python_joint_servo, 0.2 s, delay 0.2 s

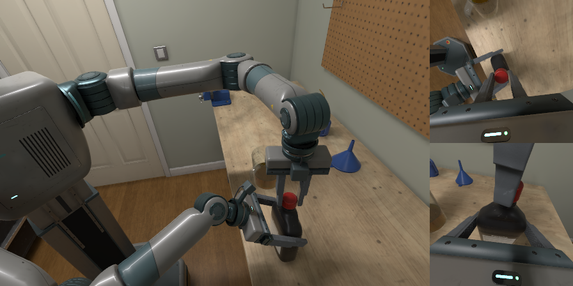R joints 57 -13 -77 71 -164 49 43, 659 380 121, 58 62 -53, 74 -68 0, 113. L joints 90 51 -84 91 -91 96 163, 647 368 230, -1 1 -100, 84 55 0, 38. Torso joints 845. Camera 760 -1 718, -54 57 -62, 78 62 -11
right.servo_j([0.986, -0.235, -1.348, 1.247, -2.857, 0.858, 0.750])
right.gripper.move(0.113)
left.servo_j([1.565, 0.887, -1.473, 1.583, -1.582, 1.677, 2.843])
left.gripper.move(0.038)
torso.move(0.845)

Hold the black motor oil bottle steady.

right.servo_j([0.985, -0.234, -1.347, 1.247, -2.857, 0.854, 0.751])
right.gripper.move(0.103)
left.servo_j([1.548, 0.891, -1.471, 1.586, -1.590, 1.653, 2.841])
left.gripper.move(0.029)
